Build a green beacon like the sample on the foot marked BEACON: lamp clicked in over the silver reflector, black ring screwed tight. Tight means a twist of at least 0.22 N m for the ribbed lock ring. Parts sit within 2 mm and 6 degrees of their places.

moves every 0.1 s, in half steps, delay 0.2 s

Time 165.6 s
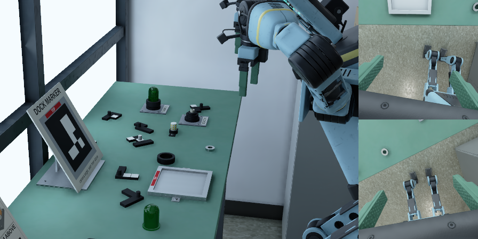C522 R557630745500600500537500593110e603595803 L551634651499600500537500593110e579592581

hold
B500501500
B500503501
B501506503
B501510505
B501514506
B502517508
B502519509
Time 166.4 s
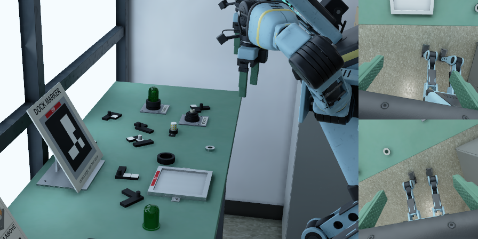C522 R555630742500600500536500593110e601595801 L551634649499600500536501593110e579592578

B502522510
B502525511
B503527512
B503529513
B503531515
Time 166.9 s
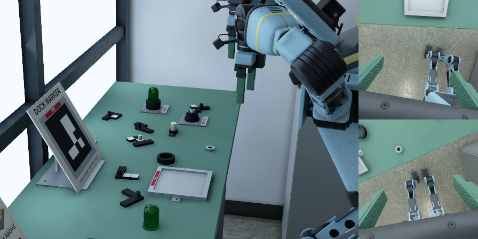C522 R549630729500600500533500595110e592595789 L547634635499600500533501595110e578592566

B503533516
B503535516
B503536516
B503537517
B503538517
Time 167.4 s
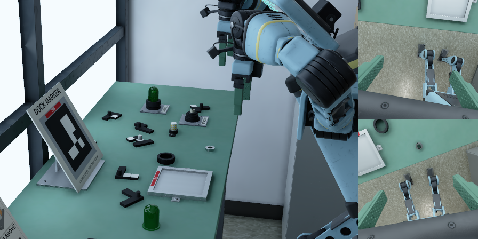C522 R539630707500600500527500596110e579595769 L543634613499600500527500596110e577592546

B503539518
B504539518
B504539518
B503538517
B503538517
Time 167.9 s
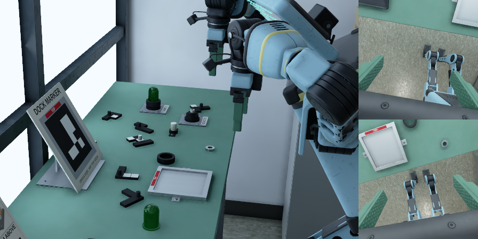C522 R529630680500600500521500598110e565595745 L539634587499600500521500598110e578592522

B503537517
B503535516
B503534516
B503533515
B503531514
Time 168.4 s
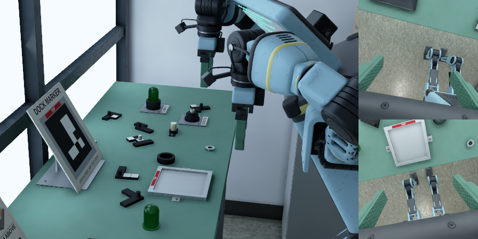C522 R521630654500600500514500599110e553595721 L537634561499600500514500599110e580592499

B503528513
B503526512
B502523511
B502521509
B502518508
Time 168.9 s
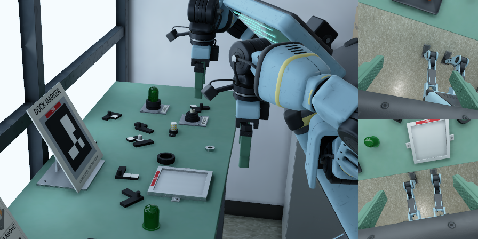C522 R516630632500600500509500600110e544595701 L537634541499600500509500600110e583592481

B501515507
B501511505
B501508504
B501505503
hold
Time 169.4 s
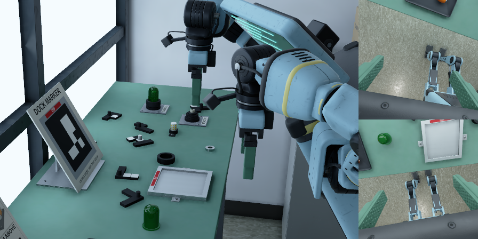C522 R514630620500600500506500600110e540595690 L538634529499600500506500600110e585592471

hold
hold
hold
hold
hold
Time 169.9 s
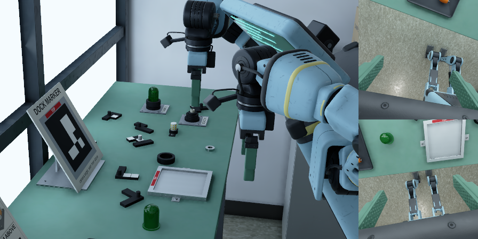C522 R513630618500600500506500600110e539595688 L538634528499600500506500600110e586592470

hold
hold
R504514524500506500460
R508528550500514500460
R513542575500522500460
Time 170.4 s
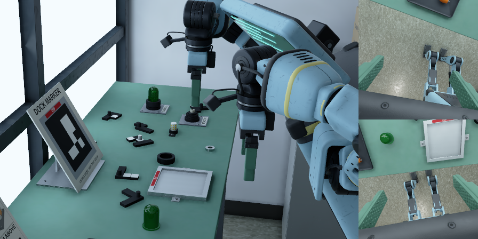C522 R514631619500600500506500600109e539595688 L538634528499600500506500600110e586592470

R517550589500526500469e532526587
R517552593500526500500e539530589
R517552593500526500500e542536584
R516554595500526500500e548540581
R516554595502526499500e551540576
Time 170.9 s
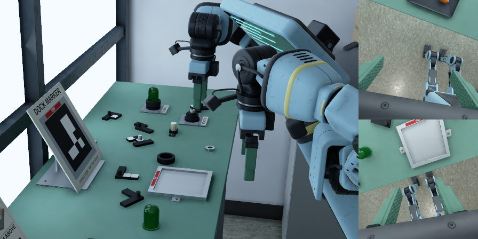C522 R518643641499600500528500596056e546601708 L538634528499600500506500600110e586592470

R517552593502526499500
R517554593500528500500
R516554595500528500500
R517554596502526499500
R518554595502526499500e575546549
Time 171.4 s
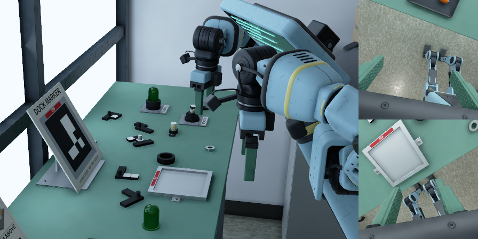C522 R522658666499600500551501586056e561614729 L538634528499600500506500600110e586592470

R517554593500526500500
R516552595500526500500
R517554596502528499500
R516560592502528499500
R517564586502526499500
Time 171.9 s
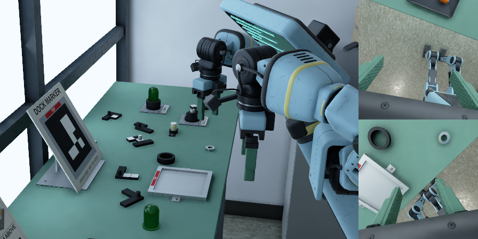C522 R527673692500600499571501570056e582628742 L538634528499600500506500600110e586592470

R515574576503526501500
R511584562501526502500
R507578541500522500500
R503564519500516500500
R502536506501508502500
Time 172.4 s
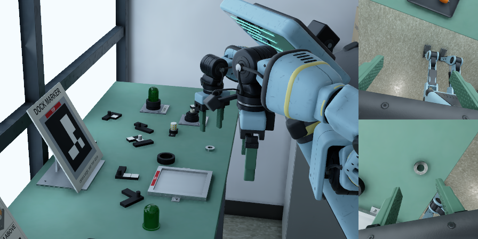C522 R531691711500600500585500552056e599639746 L538634528499600500506500600110e586592470

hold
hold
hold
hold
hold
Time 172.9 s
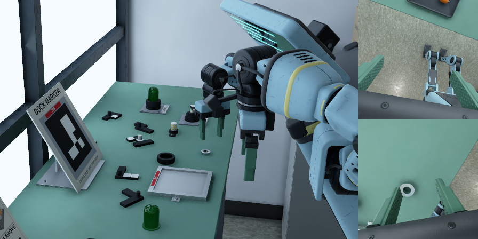C522 R531699714500600500589500545056e601640746 L538634528499600500506500600110e586592470

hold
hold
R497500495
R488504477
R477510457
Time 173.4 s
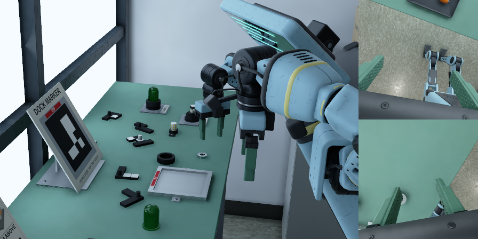C522 R531699714500600500589500545056e601640746 L538634528499600500506500600110e586592470

R473528451
R476544456e445490492
R487546473
R495538489
R500524500
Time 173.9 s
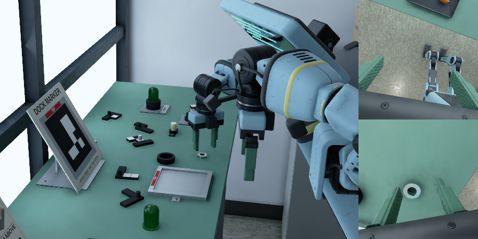C522 R525706703500600500589500545056e590639745 L538634528499600500506500600110e586592470

hold
R500500500
hold
R500496500
R500482500
R500464500
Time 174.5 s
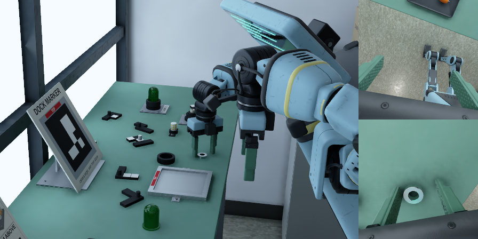C522 R525710703500600500589500545056e588639745 L538634528499600500506500600110e586592469

R500444500
R499432498
R501440497
R502456499
R500476500
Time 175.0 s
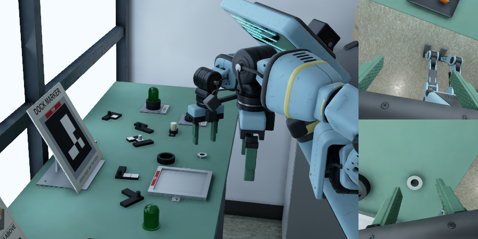C522 R525697702499600500589501545056e589637745 L538634528499600500506500600110e586592469

hold
hold
hold
hold
R498524497
R496548491
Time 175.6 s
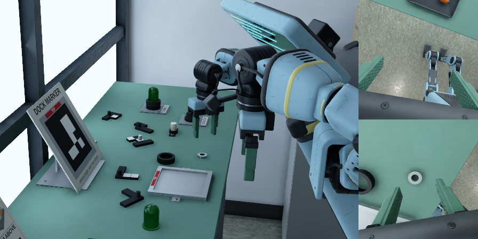C522 R525693702500600500589500545056e589636745 L538634528499600500506500600110e586592469

R494562487e481502496 Le501500502
R494564487
R496554493
R499540498
R499520498
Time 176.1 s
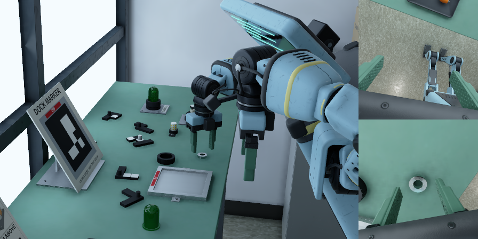C522 R524705700500600500589500545056e586637744 L538634528499600500506500600110e586592470

hold
R500500500
hold
R500500500500500500460
R500500500500500500460
R500500500500500500460
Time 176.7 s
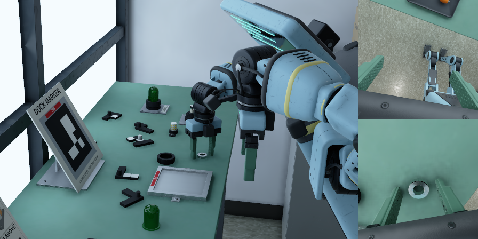C522 R524711700500600500589500545056e584638744 L538634528499600500506500600110e586592470

R500500500500500500467
hold
hold
R500472500
R499442503
R499418513
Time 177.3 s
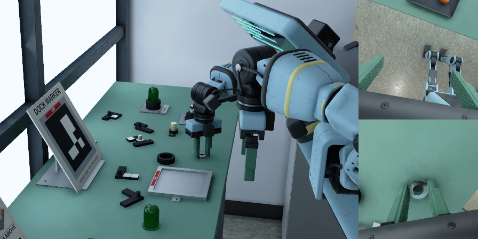C522 R524711700500600500589500545030e584638744 L538634528499600500506500600110e586592470

R498406527
R495412551
R493430574
R492458591
R492480603
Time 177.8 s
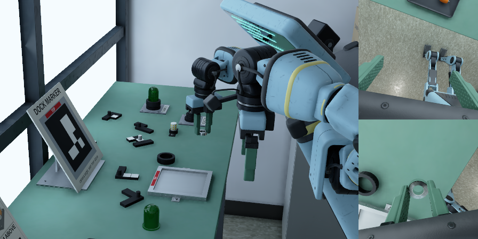C522 R523690706499600500589501545030e590636745 L538634528499600500506500600110e586592470

R491494608502502499500
R491500608
R488502607
R489500609
R491500608
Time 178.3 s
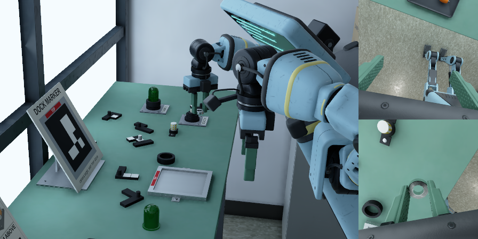C522 R521684733500600500589500545030e596637746 L538634528499600500506500600110e586592470

R490502606
R488506607e471486495 Le501500502
R489512605
R490526595
R492548576
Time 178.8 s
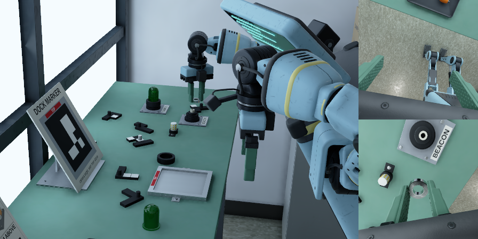C522 R518684763500600499589500545030e592636745 L538634528499600500506500600110e586592470

R494550549
R495544522
R497528507
R498512501
hold
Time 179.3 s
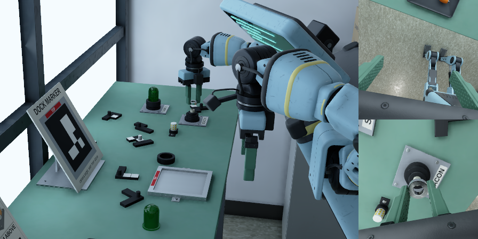C522 R516693780500600500589500545030e584636744 L538634528499600500506500600110e586592470

hold
hold
R501502497
R501506497
R501508497
R500508496
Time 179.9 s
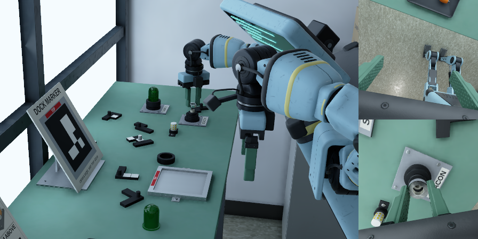C522 R516696780500600500589500545030e584637744 L538634528499600500506500600110e586592470

R500508496
R499508498
R500508500
R500506500
R500504500
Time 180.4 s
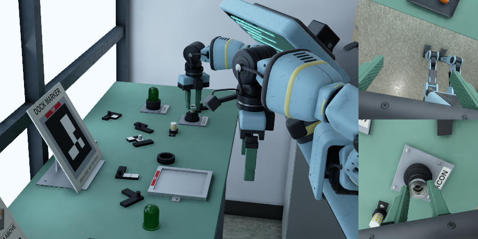C522 R516698779500600500589500545030e584637744 L538634528499600500506500600110e586592470

R500504500
R500506500
R500506500
R500506500
R500506500
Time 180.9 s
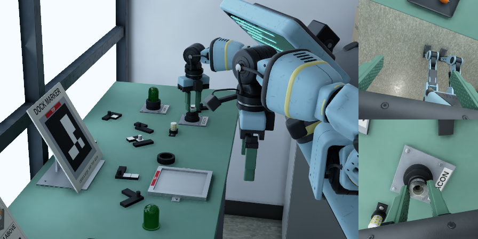C522 R516700779500600500589500545030e584638744 L538634528499600500506500600110e586592470

R500506500
R500506500
hold
R500502500
hold
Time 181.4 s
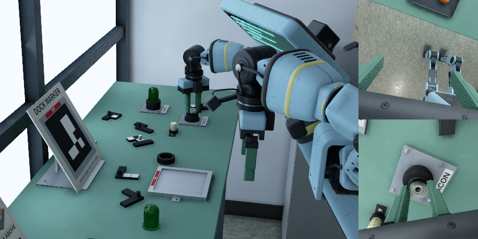C522 R516702779500600500589500545030e584638744 L538634528499600500506500600110e586592470

hold
R501502502500500500516
hold
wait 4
R498476497
R495452492
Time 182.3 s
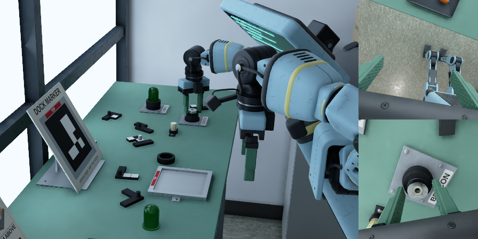C522 R516702780500600500589500545046e584638744 L538634528499600500506500600110e586592470

R481446467
R467454441
R457472423e485484495 Le498500501
R453490416498500501500e480488494
R452502414e473490491
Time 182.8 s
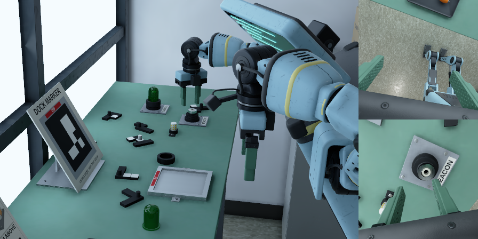C522 R512692773499600500589500545046e584636744 L538634528499600500506500600110e586592470

R456512417
R466522436
R478530459
R491522482
R497508495
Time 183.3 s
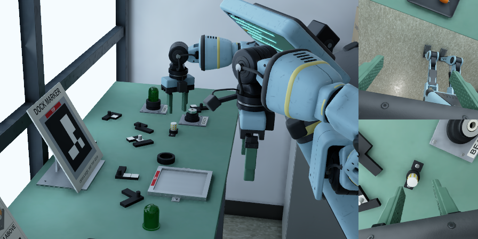C522 R501693751499600500589501545046e577634742 L538634528499600500506500600110e586592470

hold
hold
R499514503
R499530506
R499540506
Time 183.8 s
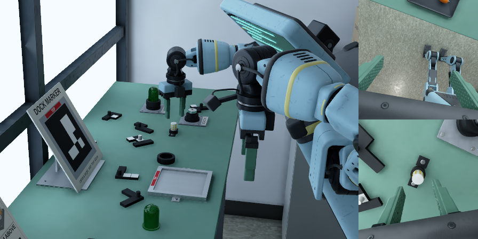C522 R499696749499600499589501545046e576634741 L538634528499600500506500600110e586592470

R498542504
R498536501
R500526500
R500514500
hold
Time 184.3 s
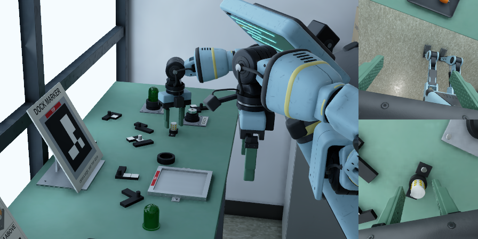C522 R499706749499600499589501545046e574637741 L538634528499600500506500600110e586592470

hold
hold
R500498500500498500460
R500500500500498500460
R500500500500500500460
R500500500500500500471
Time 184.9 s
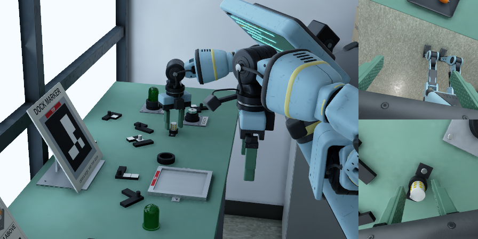C522 R499707749499600499589501545036e574638741 L538634528499600500506500600110e586592470

hold
hold
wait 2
R500476500
R501452502
R508430512
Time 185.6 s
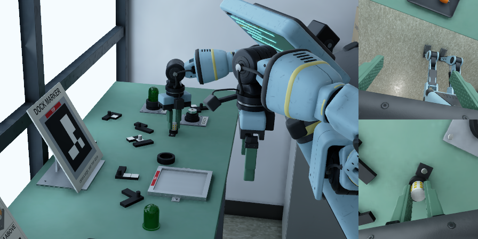C522 R499707749499600499589501545020e574638741 L538634528499600500506500600110e586592470

R516420525
R528432546
R538452566499502498500
R545476581
R547494584500500500500e525498505
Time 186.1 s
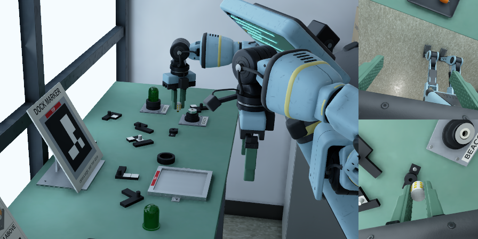C522 R504688757499600499589501545020e579634742 L538634528499600500506500600110e586592470

R545510578
R538520566
R525528546
R513528525
R506520510
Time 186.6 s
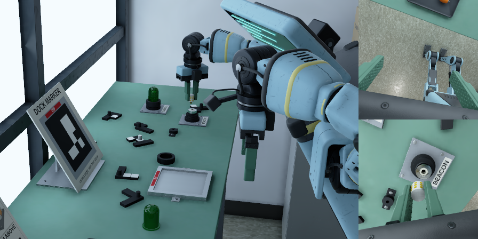C522 R515689777499600499589501545020e584635744 L538634528499600500506500600110e586591470

hold
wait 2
R500502500
R500506500
R500508500
R500508500
